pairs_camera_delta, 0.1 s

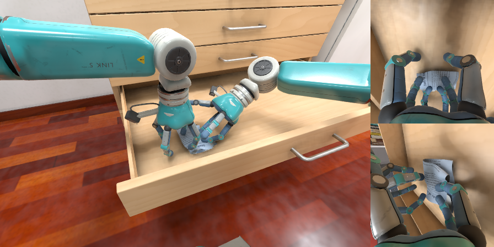R 40 26 437, -72 67 16, 68 73 -1, 107, tips 0 -102 102, 17 0 123, 0 18 123, -101 0 104. L -21 45 411, 1 75 66, -92 -26 31, 59, tips 0 36 123, 36 0 123, 0 -37 124, -36 0 123. Camera 607, 0 -77 -64

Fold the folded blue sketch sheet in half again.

R: position x=+0 y=+0 z=+0 grip=+1 thumb thumb_x=+0 thumb_y=+0 thumb_z=+0 index index_x=+1 index_y=+0 index_z=+0 middle middle_x=+0 middle_y=+0 middle_z=+0 ring ring_x=-1 ring_y=+0 ring_z=-1 | L: position x=+1 y=+5 z=+4 rotation rx=-0.6 ry=-0.6 rz=+0.8 grip=-1 thumb thumb_x=+0 thumb_y=+0 thumb_z=+1 index index_x=+0 index_y=+0 index_z=-1 middle middle_x=+0 middle_y=+1 middle_z=+0 ring ring_x=+0 ring_y=+0 ring_z=+0
